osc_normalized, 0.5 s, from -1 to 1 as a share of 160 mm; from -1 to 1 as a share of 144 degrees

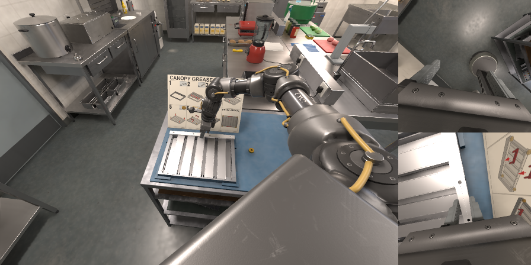R 569 -383 61, 13 15 -98, 75 -66 0, 23. L 418 475 325, 0 0 -100, 0 -100 0, 110. Base. Head -35 48. Camera 115 -45 700, 55 -38 -74, -57 -82 0

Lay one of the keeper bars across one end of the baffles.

[-0.002, 0.000, -0.041, 0.000, 0.000, 0.000, 1.00, 0.000, 0.000, 0.000, 0.000, 0.000, 0.000, -1.00, 0.000, 0.000, 0.000, 0.000, 0.000]
